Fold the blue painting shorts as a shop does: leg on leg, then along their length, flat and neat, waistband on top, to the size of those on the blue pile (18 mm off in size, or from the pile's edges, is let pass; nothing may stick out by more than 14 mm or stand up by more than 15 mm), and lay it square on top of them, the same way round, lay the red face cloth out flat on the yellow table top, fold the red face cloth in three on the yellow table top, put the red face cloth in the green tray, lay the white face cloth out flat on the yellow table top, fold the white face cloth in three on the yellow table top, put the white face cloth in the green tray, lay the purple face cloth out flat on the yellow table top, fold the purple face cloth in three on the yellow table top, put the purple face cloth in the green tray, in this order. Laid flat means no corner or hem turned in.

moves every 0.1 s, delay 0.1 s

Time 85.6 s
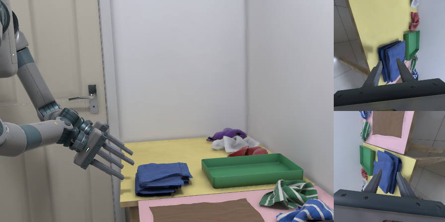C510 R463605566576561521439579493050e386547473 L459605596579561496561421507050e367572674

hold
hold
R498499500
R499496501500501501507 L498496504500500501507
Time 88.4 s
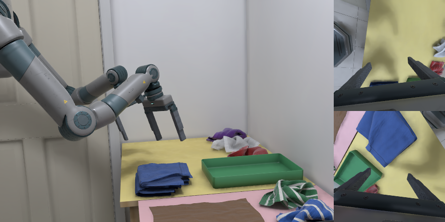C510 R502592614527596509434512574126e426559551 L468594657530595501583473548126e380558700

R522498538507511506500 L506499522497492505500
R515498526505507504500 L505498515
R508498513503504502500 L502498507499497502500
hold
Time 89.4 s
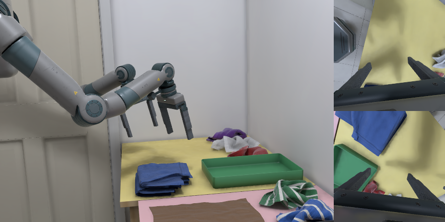C510 R510592627521597514444500583126e432551566 L471594665524597499580481556126e383556702

R500500498
hold
hold
hold
hold
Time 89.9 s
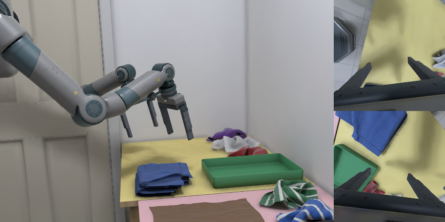C510 R510592626521597514444500583126e432551566 L471594665524597499580480556126e383556702

Le501502494
L500499499e499509483
Le497515471
Le496518464
Le496517461
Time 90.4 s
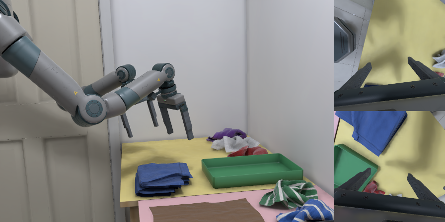C510 R510592626521597514444500583126e432551566 L471594665524597499580481556126e382558697

L498499499501500500500e497514464
Le498508475
hold
hold
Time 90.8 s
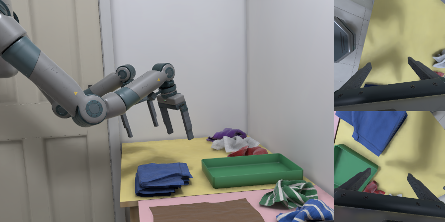C510 R510592626521597514444500583126e432552566 L471594665524597499580481556126e380563686

R498499500
hold
hold
hold
B503500500
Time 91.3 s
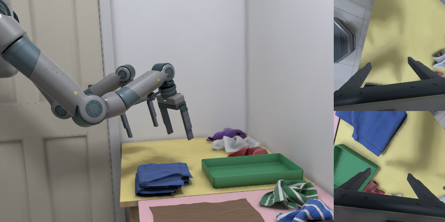C510 R510592626521597514444500583126e432551566 L471594665524597500580480556126e380564685

B509501500
B518501501
B526501501
R502501501 B534502502
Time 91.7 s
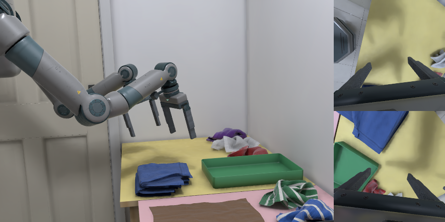C510 R514591628521597514444500583126e436551567 L475594667524597500580480556126e383564686

B540503502
B546503502
B550502502
B552503502
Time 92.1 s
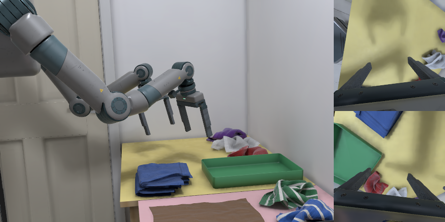C510 R532592635521597514443500582126e452551573 L493594674524597500580480557126e399564692

B553503502
B553503502
B552503503
B549503503
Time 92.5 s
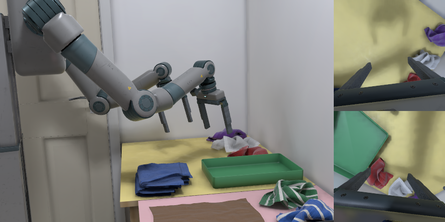C510 R553592644521597514443500582126e473551582 L514594682524597500580480557126e419564700

B545503502
B539502501
B533502501
B525501502
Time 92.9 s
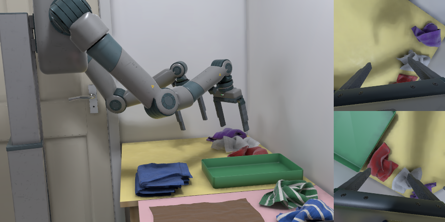C510 R571592652521597514442500582126e492552589 L531594690524597500579480558126e437564707

B517501501
B509500500
hold
hold
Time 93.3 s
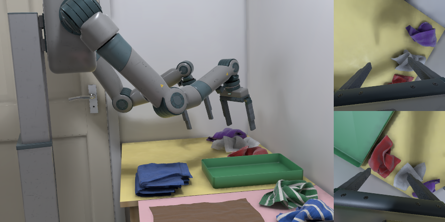C510 R577592654521597514442500582126e499552592 L537594692524597500579480558126e444564710

hold
hold
hold
R500500501499497500500
